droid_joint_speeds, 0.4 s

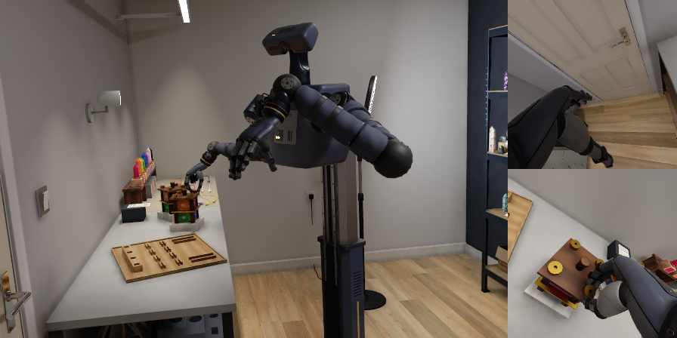R joints -43 37 75 74 73 -63 -34, 118 -771 179, 4 1 -100, 82 -58 2, 18, tips 13 31 124, 24 63 125, 6 64 125, -10 43 56, -22 42 51. L joints 40 63 -13 129 64 -100 40, 456 320 436, 0 0 -100, -100 0 0, 96, tips 15 12 123, 21 -106 124, 4 -106 125, -13 -107 122, -28 -104 102. Torso joints 910. Base. Camera 1071 1307 625, -52 -84 -16, -84 54 -6

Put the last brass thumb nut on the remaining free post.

[0.37, -0.25, -0.19, 0.65, -1.82, -0.26, 2.46, 0.97, 0.006, -0.001, 0.000, 0.001, -0.003, -0.002, 0.000, 0.000, 0.000, 0.000, 0.000, 0.000, 0.000, 0.000, 0.000, -0.02, 0.01, 0.01, 0.01, 0.00, 0.01, 0.00, 0.00, 0.000, 0.000, 0.000, 0.000, 0.000, 0.000, 0.000, 0.000, 0.000, 0.000, 0.000, 0.000, 0.000, 0.000, 0.000, 0.003, 0.000, 0.000, 0.000]
